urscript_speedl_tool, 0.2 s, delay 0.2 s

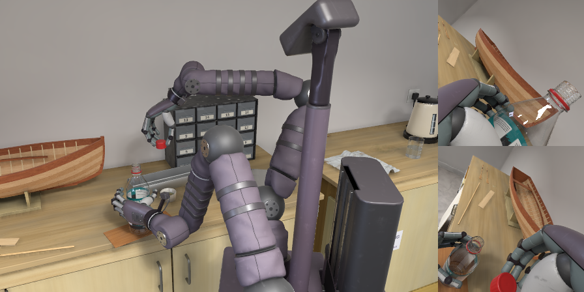R -186 505 1235, 0 100 0, -100 0 8, 27, tips 15 20 139, 21 63 141, 4 62 141, -12 57 136, -27 60 121. L -261 665 1182, -12 2 99, 99 5 12, 94, tips 15 12 140, 21 -97 141, 4 -96 140, -13 -97 136, -28 -99 121. Camera 806, 0 39 92, 100 -1 0

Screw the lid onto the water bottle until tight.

speedl(in_tool([0.090, 0.101, 0.046, -0.02, 0.01, 0.03]), a=5) # right
rq_move(227) # right
set_thumb([0.000, 0.000, 0.000]) # right
set_index([0.000, 0.000, 0.000]) # right
set_middle([0.000, 0.000, 0.000]) # right
set_ring([0.000, 0.000, 0.000]) # right
set_little([0.000, 0.000, 0.000]) # right
speedl(in_tool([0.000, 0.000, 0.000, 0.00, 0.00, 0.00]), a=5) # left
rq_move(44) # left
set_thumb([0.000, 0.000, 0.000]) # left
set_index([0.000, 0.000, 0.000]) # left
set_middle([0.000, 0.000, 0.000]) # left
set_ring([0.000, 0.000, 0.000]) # left
set_little([0.000, 0.000, 0.000]) # left
